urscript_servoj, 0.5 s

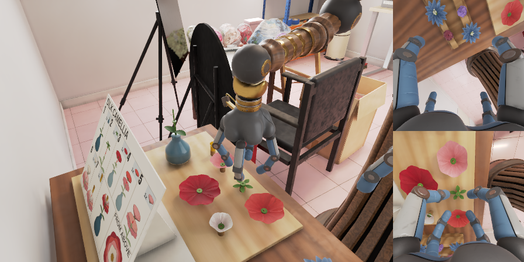R joints -65 -17 65 99 15 -91 -113, 484 -367 111, 0 0 -100, -41 91 0, 64, tips 0 -42 179, 42 0 179, 0 42 179, -42 0 179. L joints -79 44 86 103 -45 -102 73, 582 28 311, 0 0 -100, 0 -100 0, 195, tips 0 110 179, 110 0 179, 0 -110 179, -110 0 179. Torso joints 678. Camera 939 -42 601, -55 -62 -56, -72 69 -5
servoj([-1.1313, -0.2937, 1.1416, 1.7262, 0.2633, -1.5950, -1.9757]) # right
rq_move(172) # right
set_thumb([0.000, -0.042, 0.179]) # right
set_index([0.042, 0.000, 0.179]) # right
set_middle([0.000, 0.042, 0.179]) # right
set_ring([-0.042, 0.000, 0.179]) # right
servoj([-1.3869, 0.7684, 1.4976, 1.7958, -0.7880, -1.7815, 1.2806]) # left
rq_move(0) # left
set_thumb([0.000, 0.110, 0.179]) # left
set_index([0.110, 0.000, 0.179]) # left
set_middle([0.000, -0.110, 0.179]) # left
set_ring([-0.110, 0.000, 0.179]) # left
set_torso([0.678])

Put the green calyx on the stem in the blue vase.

servoj([-1.1443, -0.2755, 1.1499, 1.6278, 0.2486, -1.5098, -1.9959]) # right
